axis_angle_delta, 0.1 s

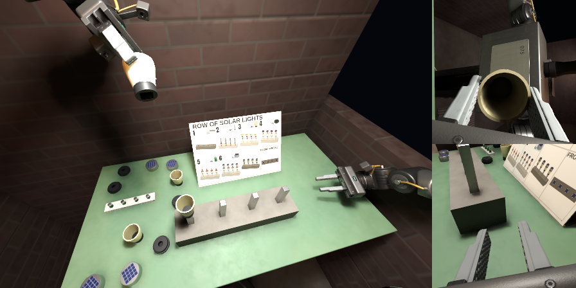R 451 -432 103, 9 94 -32, 99 -4 15, 35. L 440 135 557, -70 -60 -38, -57 14 81, 54. Base. Camera 132 -2 664, 70 -1 -71, -2 -100 0

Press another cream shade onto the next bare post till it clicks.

right position: 0.0 0.0 0.0
left position: 0.0 0.0 -0.1; rotation: -0.32 -0.94 0.12 0.1; gripper: 4.5
